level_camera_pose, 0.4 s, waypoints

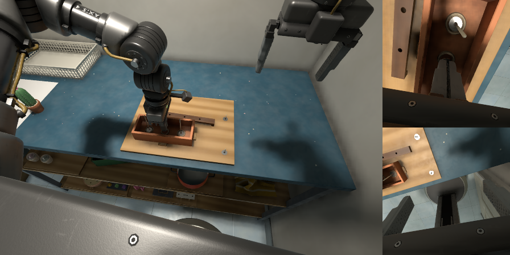R 202 213 298, 0 100 0, 98 0 -22, 110. L -96 480 352, 0 100 0, -13 0 -99, 2. Camera 542, 0 81 58, 100 0 0
R551553325500600500598500478110 L476620338500600500487500401002

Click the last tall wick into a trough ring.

R550553325 L476621338500600500487500401000
